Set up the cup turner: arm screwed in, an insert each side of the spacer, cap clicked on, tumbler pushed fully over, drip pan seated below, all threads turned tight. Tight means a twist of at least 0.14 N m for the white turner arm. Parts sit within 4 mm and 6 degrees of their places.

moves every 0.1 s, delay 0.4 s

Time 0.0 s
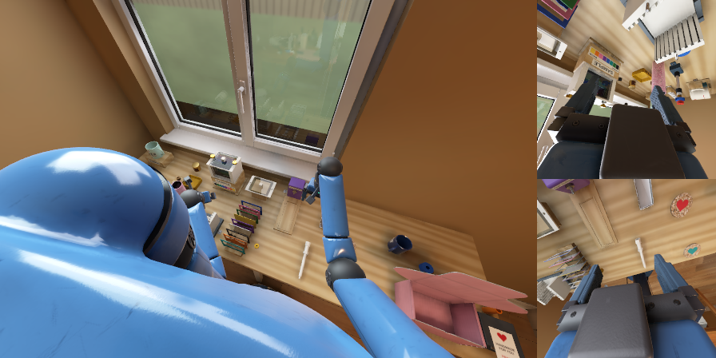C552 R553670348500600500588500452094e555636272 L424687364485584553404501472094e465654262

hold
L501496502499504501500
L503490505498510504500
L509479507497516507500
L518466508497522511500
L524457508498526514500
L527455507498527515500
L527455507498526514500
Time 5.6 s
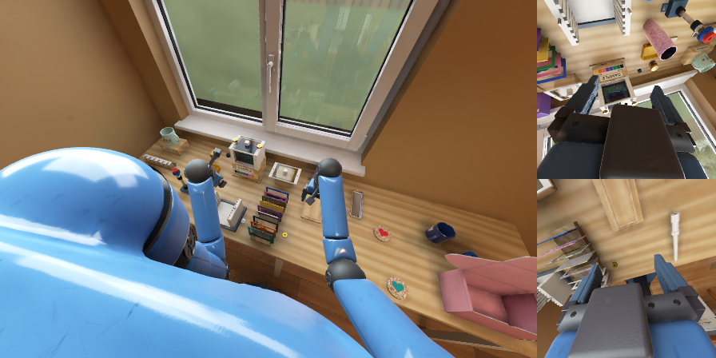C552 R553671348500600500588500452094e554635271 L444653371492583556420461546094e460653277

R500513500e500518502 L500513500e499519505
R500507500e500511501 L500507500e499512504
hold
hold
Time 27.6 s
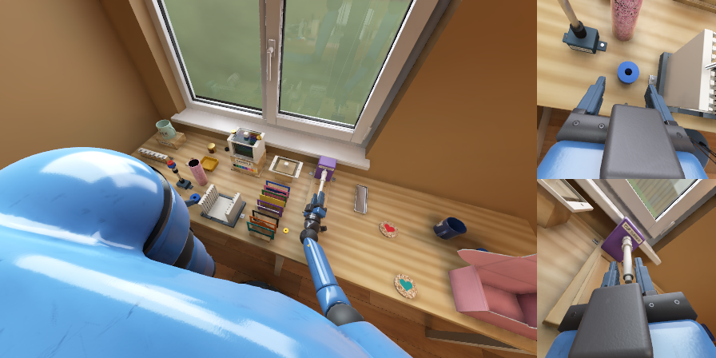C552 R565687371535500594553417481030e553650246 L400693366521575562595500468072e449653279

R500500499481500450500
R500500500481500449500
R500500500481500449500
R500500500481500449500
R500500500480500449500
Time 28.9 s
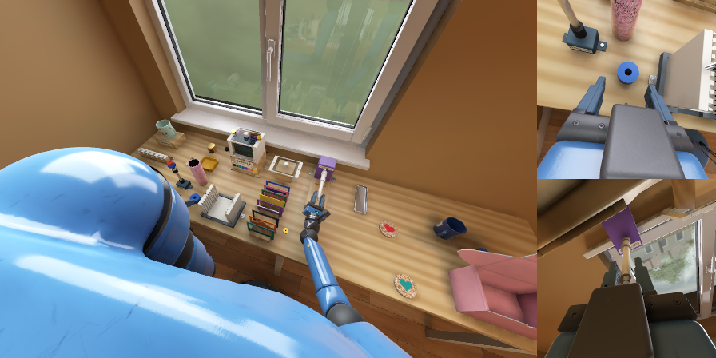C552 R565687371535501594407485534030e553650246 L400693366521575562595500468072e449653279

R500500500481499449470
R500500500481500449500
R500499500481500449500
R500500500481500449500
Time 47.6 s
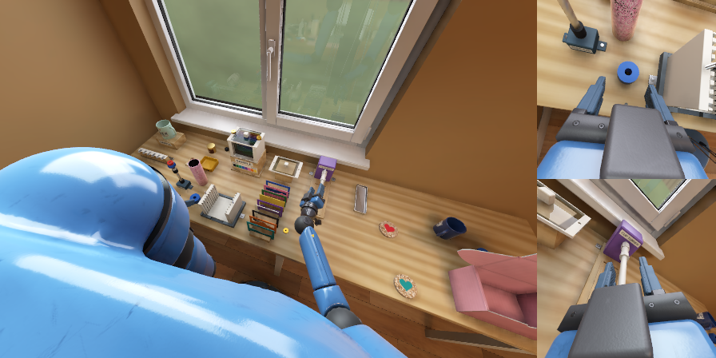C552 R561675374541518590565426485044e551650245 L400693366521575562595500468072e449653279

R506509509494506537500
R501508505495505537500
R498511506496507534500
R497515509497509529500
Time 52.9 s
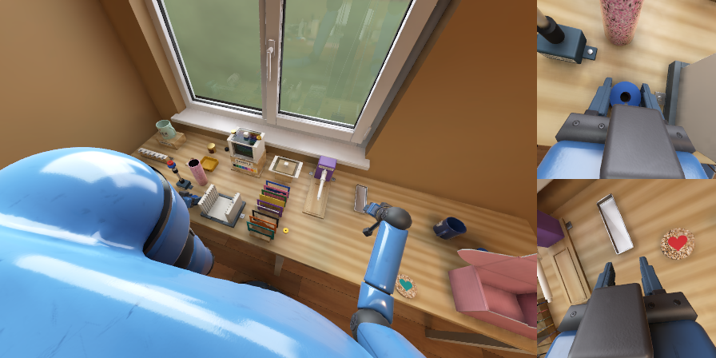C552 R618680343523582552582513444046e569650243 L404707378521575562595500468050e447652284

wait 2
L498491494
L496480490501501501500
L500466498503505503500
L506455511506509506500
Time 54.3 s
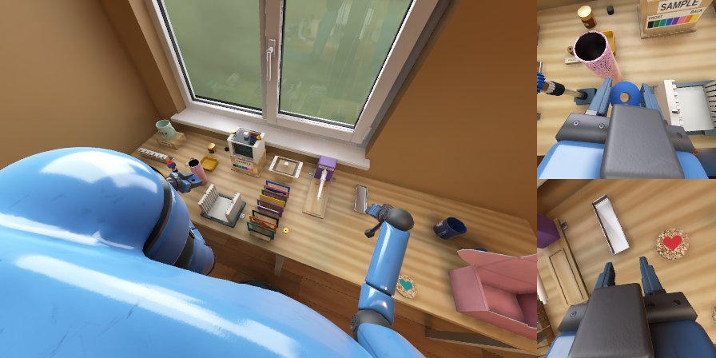C552 R619680342524582551582512444046e569650242 L413676385525568568582522448050e448652285

L560501488508523521500
L559503487508523521500
L559503486508522521500
L559503486508521521500
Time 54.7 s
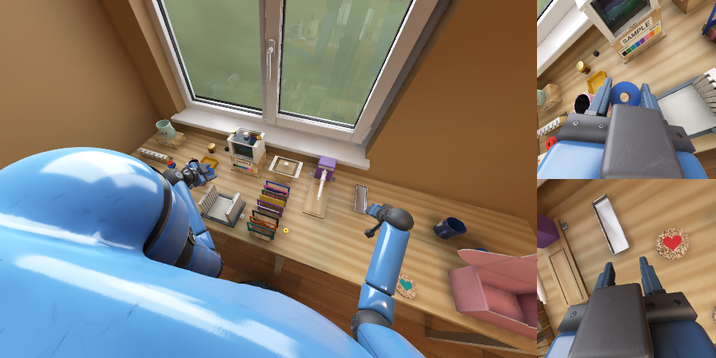C552 R619680342524582551582512443046e569650243 L438664387531565570545555429050e454653282

L559502485509521521500
L558502485510522521500
L558502484510522521500
L558502483511521520500
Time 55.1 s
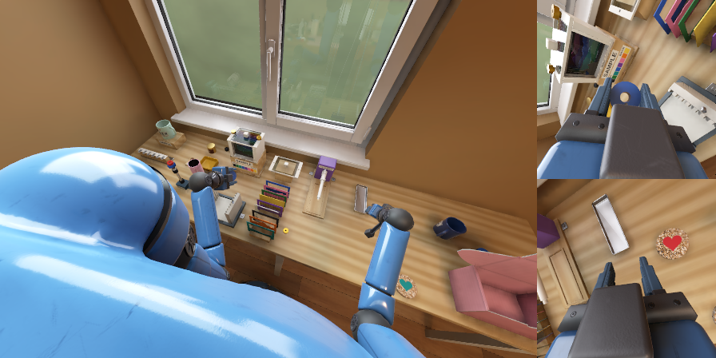C552 R619680342524582551582512443046e569650242 L462665382532567567504570428050e461654271

L557502482512521520500
L557503480511522520500
L557505479510522520500
L556507478510521521500
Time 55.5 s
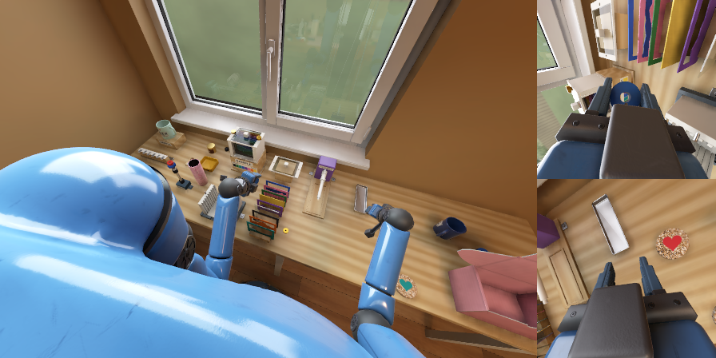C552 R619680342524582551582512443046e569650243 L488666376531568566458573445050e461654263

L555512479510520521500
L554517480509519521500
L553523483509518521500
L551528487509517520500
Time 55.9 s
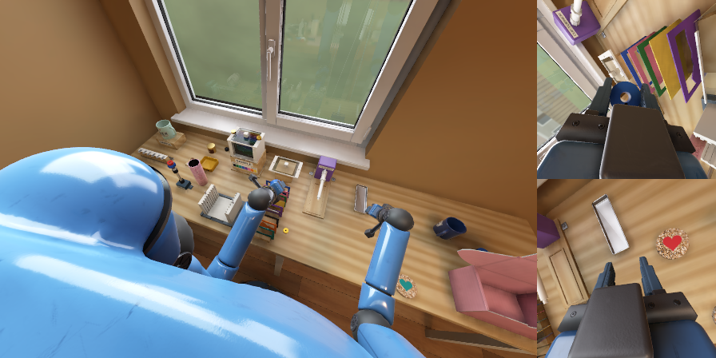C552 R619680342524582551582512444046e569650243 L517668366532566568420557481050e457654262

L548530490508516519500
L545529492507514518500
L535523497506511513500
L523515503504507508500
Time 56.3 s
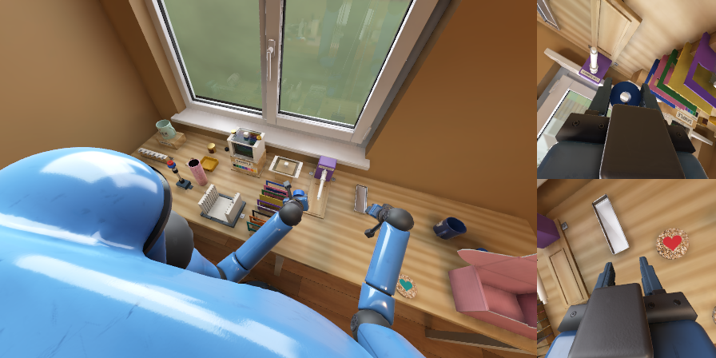C552 R619680342524582551582512443046e569650243 L541676358529566569405528513050e461654269

L511507505501503504500
L504502505500501501500
hold
hold
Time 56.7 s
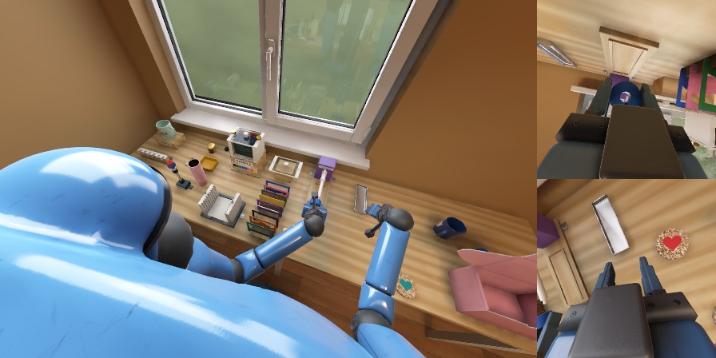C552 R619680342524582551582512443046e569650242 L558688356526565571406502533050e471653275

hold
hold
hold
hold
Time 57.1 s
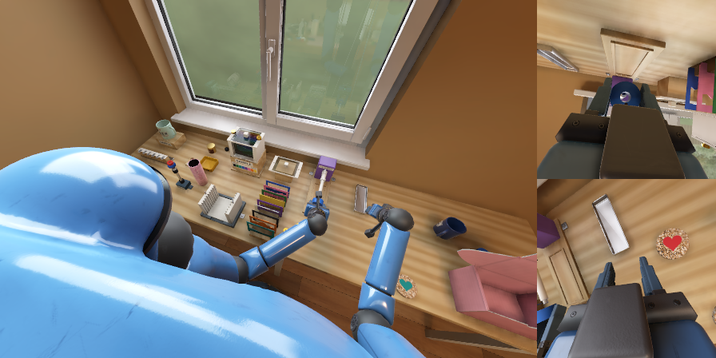C552 R619680342524582551582512444046e569650242 L560689357526565571406500535050e475653277

hold
L502505503
L504509507
L505506510
L504501511
L503499511
L504499510
L504499508500500499500
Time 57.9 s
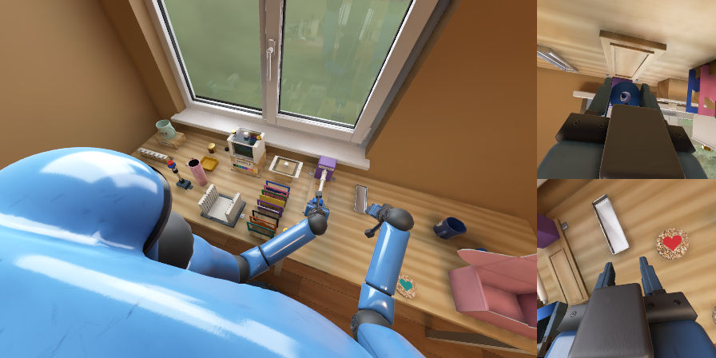C552 R619680342524582551582512444046e569650243 L561691359526565571406500535050e476653278

hold
L503499508
hold
L503499507
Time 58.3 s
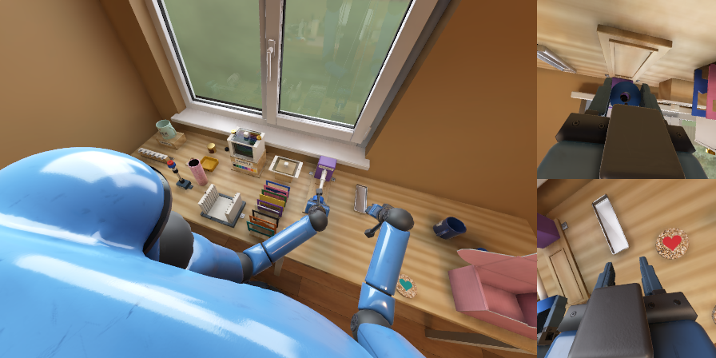C552 R619680342524582551582512444046e569650243 L562692362526566571406500534050e479652280

L501498502
L499498496500500500500
L498500495
hold
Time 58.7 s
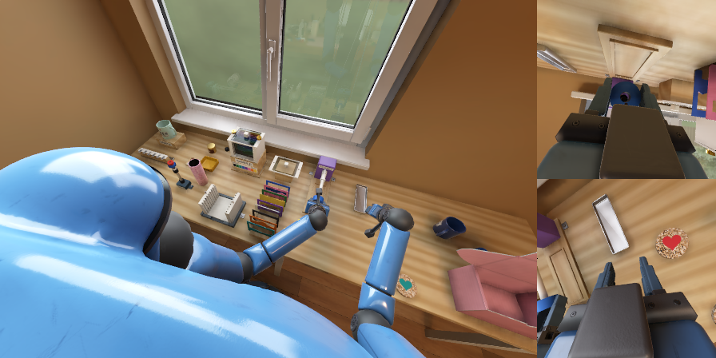C552 R619680342524582552582512444046e569650243 L562691363526566571406501534050e479652281

L500499501
L502499505
L503499507
L503500507
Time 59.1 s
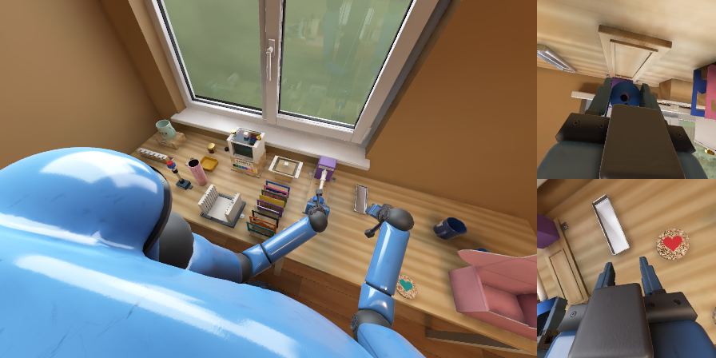C552 R619680342524583551582512444046e569650242 L562691361526566570406501534050e477652278

hold
hold
hold
hold
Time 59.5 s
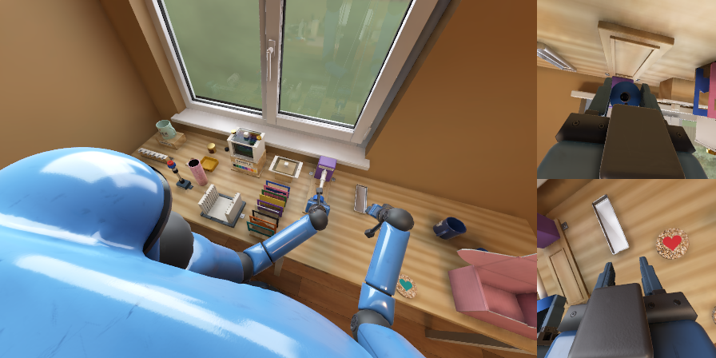C552 R619680342524582551582512444046e569650243 L563691363526566571406501534050e479652280

hold
L504500510
L507500520
L509500526
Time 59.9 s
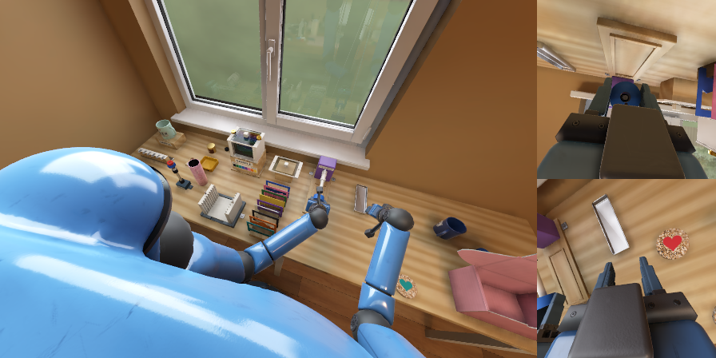C552 R619680342524582551582512444046e569650242 L563691364526566571406501534050e479652280

L511500528
L509500525
L507500519
L505500513
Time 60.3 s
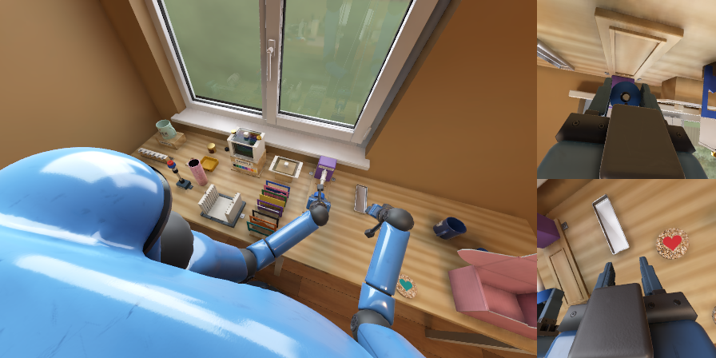C552 R619680342524582551582512444046e569650243 L565691368526566571406501534050e482651283

L504500509500500500521
L502500505
hold
hold
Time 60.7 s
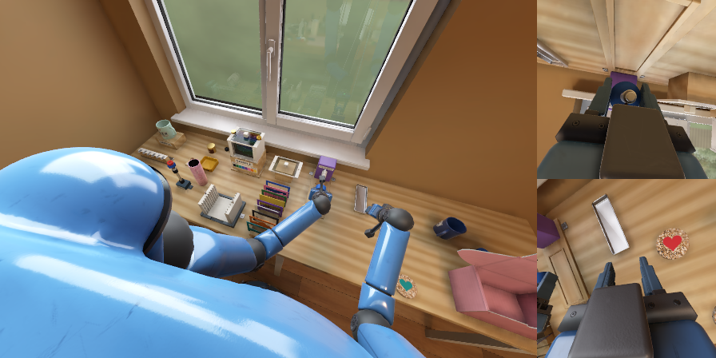C552 R619680342524582551582512444046e569650242 L568691379526566571406500534050e489648290

hold
hold
hold
hold
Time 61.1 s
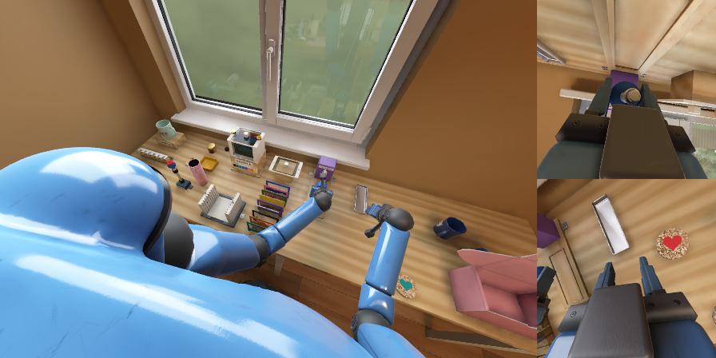C552 R619680342524582551582512444046e569650243 L570691382526566571406500534052e491646292

L497490492
R498499500500499500503 L493481485
R489494499501496500500 L488476482499497498500
R476487498502492500500 L481473484497493494500
R462480498503487500500 L469473494494485487500
